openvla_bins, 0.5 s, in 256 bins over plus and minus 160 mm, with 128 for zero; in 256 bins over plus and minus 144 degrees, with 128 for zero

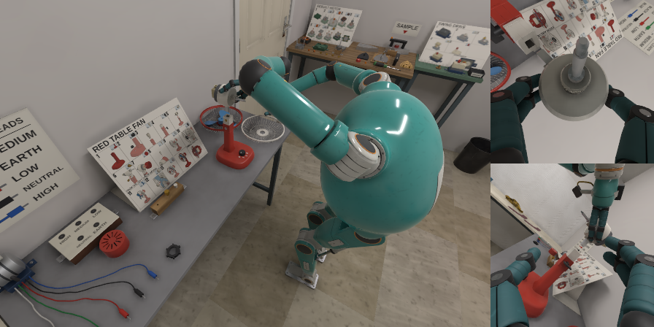R 79 -286 1085, -47 39 -79, -43 -89 -18, 90, tips 0 -54 146, 12 53 147, -12 53 147. L -71 -280 929, -89 36 28, -33 -7 -94, 74, tips 0 48 146, 12 -44 146, -12 -44 146. Base. Camera 796, 2 -70 -71

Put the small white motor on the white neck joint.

128 128 128 128 128 128 182 128 128 128 128 128 128 128 128 128 128 138 138 128 129 128 120 128 128 128 128 128 128 128 128 128 128 128 128
